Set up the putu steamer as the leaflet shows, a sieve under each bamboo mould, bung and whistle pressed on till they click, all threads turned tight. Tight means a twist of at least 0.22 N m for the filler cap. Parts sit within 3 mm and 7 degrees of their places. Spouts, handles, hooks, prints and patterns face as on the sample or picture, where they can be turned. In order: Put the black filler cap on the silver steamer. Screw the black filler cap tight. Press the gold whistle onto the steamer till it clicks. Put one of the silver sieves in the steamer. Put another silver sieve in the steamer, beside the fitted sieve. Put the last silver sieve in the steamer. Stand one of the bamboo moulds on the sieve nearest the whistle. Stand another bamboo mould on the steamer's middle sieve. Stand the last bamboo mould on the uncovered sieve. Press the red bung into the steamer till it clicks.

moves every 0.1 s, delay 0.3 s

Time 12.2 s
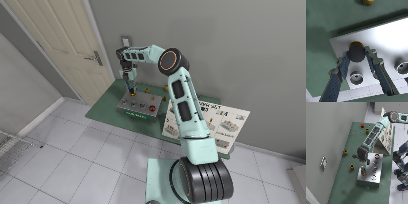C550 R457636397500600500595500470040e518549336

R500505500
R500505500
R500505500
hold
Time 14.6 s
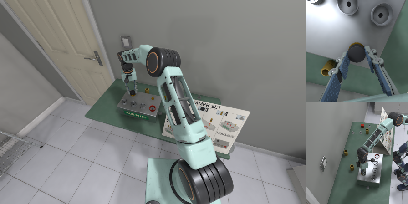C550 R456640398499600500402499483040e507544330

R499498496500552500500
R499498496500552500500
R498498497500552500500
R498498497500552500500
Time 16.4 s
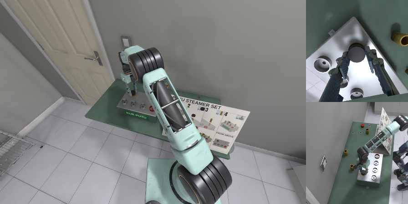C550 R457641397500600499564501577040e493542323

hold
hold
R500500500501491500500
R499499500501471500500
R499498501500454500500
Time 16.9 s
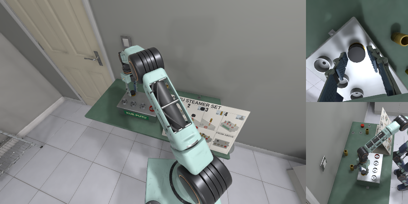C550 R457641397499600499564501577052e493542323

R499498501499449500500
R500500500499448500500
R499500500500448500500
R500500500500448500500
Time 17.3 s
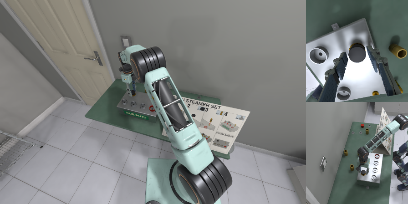C550 R457640398499600500530500595052e495541324

R500500500500447500500
R500500500500447500500
R500500501500448500500
R500500500500448500500
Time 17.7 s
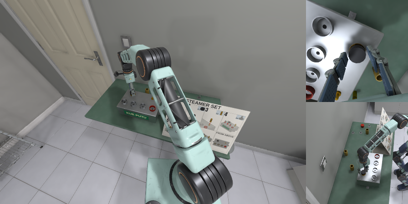C550 R456640398500600500454500589052e499542326

R500500500500448500500
R500499500499448499500
R500499500499448499500e511506508
R500500500500448500500
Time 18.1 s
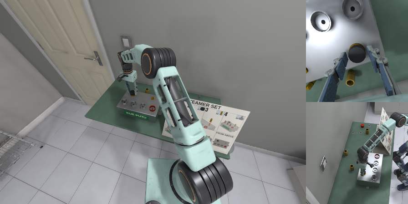C550 R456640398499600500404499530052e503542328

R500500501500448500500
R499500500499448500500
R500500500499448500500
R500500500500447500500
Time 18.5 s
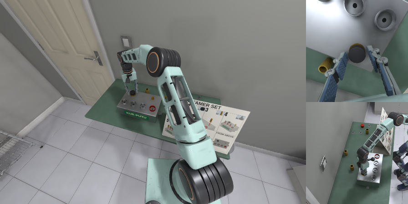C550 R457640398500600500411500454052e508544331

R500500500500447500500
R499500500500448500500
R500500501500448500500
R500500500499455500500
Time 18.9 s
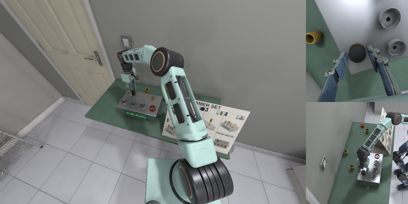C550 R457640398500600500470500405052e511546333

R500500500499476500500
R500500500500493500500
hold
R500500500500501500478
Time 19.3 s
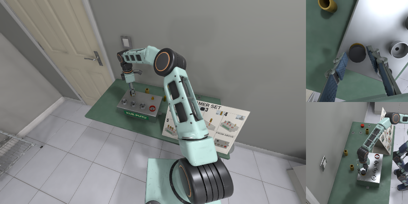C550 R457640398500600500543500410052e514548335

R500500500500501500500
hold
hold
hold
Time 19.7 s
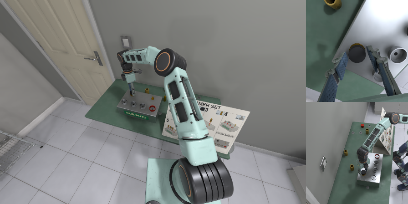C550 R457640398500600500548500413051e514548335

hold
R499500501500508500500
R500500501501528500500
R500500501501544500500e496496497
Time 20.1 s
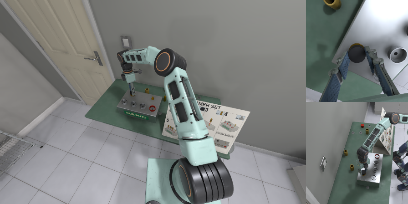C550 R457640398500600499548500412040e514548335

R500500501501550500500
R500499501501551500500
R500499501501552500500
R500499501501551500500
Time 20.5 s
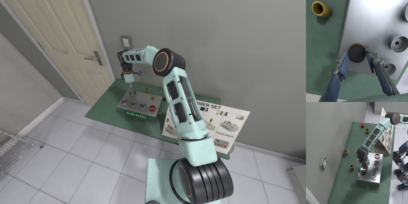C550 R457640398500600499513499401040e513547335

R500499501501551500500
R500499501501552500500
R500499501501552499500
R500499501501551499500
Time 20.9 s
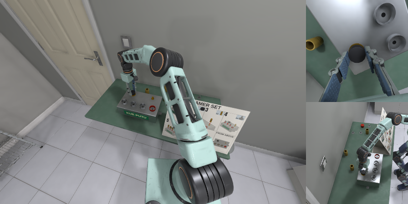C550 R457640398499600499441499420040e510545333

R500499501501551499500
R500499501501551499500e492498495
R500499501501552499500
R500499501501551499500
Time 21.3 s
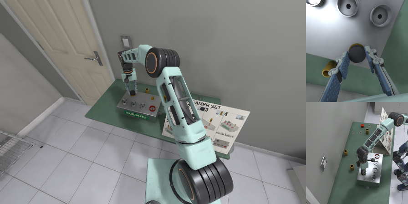C550 R456640398499600499401499484040e506544330

R500499501501551499500
R500498501500551499500
R500498501500552499500
R500498501500552499500
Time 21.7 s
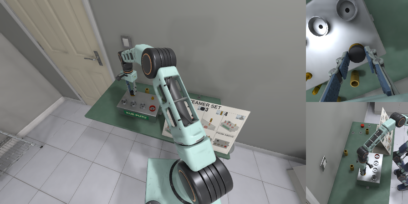C550 R456640398499600500418499558040e502542328

R500498501500551499500
R500498501500551499500
R500498501500551499500
R500498501500544500500
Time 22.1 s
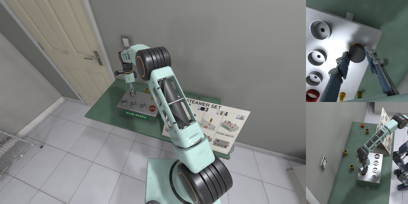C550 R456640398499600500482500598040e498541325

R500498501500524500500
hold
hold
R500498501500500500512
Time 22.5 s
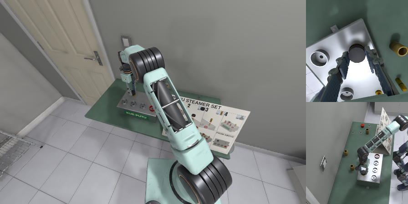C550 R456640398499600500552501586040e493542323

hold
hold
hold
R501500500500498500500
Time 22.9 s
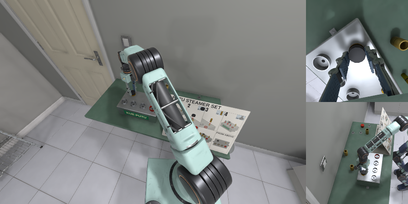C550 R456640398499600500557500582043e493542323

R501500500500482500500
R500500500500462500500e510499506
R500501500500451500500
R500500500500448500500
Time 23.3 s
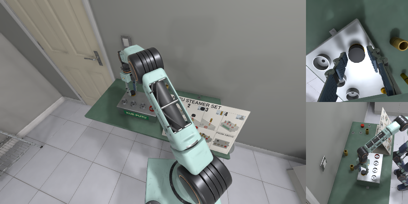C550 R456640398499600500556500583053e493542323

R500500499499448499500
R500500500499447499500
R500501500500448500500
R500500500500449500500
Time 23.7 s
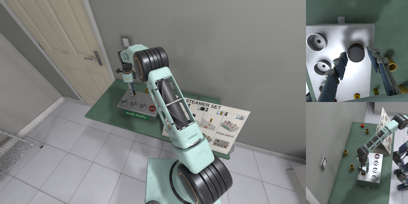C550 R456640398499600500494500600053e497542325

R500500500500448500500
R500501500499448500500
R500500500499448500500
R500500500499448500500
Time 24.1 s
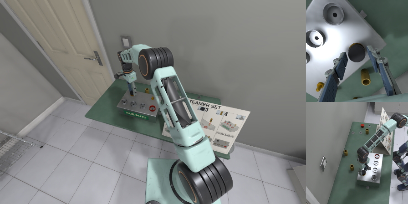C550 R456640398500600500425500566053e501542327

R500500500500447500500
R500501500500448500500e512504507
R499500499500448500500
R500500500500449500500
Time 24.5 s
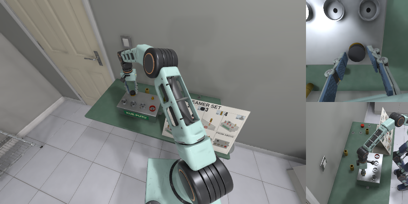C550 R456640398500600500400500494053e505543330

R500500500499448500500
R500501500499448500500
R500501500500449500500
R500500500500450500500
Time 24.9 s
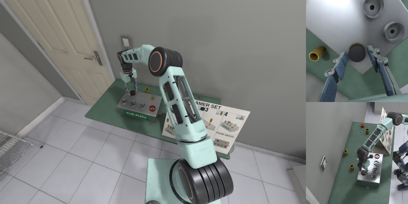C550 R456640398499600500434500425053e509545332

R500500500500465500500
R500500500500486500500
hold
R500500500500500500478
